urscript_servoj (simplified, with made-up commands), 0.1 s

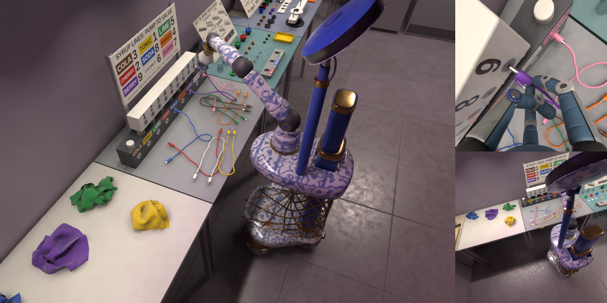R joints 0 45 -48 66 46 60 125, 668 -266 1031, 41 -11 -91, -91 -15 -39, 17, tips 0 28 102, 11 5 146, -9 3 146. Torso joints 497. Base. Camera -143 1226 2169, 27 -62 -74, -92 -39 -1
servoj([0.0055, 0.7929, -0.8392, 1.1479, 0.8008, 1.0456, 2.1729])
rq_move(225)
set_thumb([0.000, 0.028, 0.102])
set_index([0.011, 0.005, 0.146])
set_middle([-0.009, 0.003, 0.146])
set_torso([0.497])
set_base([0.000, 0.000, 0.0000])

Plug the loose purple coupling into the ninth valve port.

servoj([0.0132, 0.8060, -0.8364, 1.1200, 0.8026, 1.0541, 2.1835])
rq_move(251)
set_index([0.002, 0.003, 0.142])
set_middle([0.000, 0.001, 0.142])
set_base([0.000, 0.000, -0.0001])
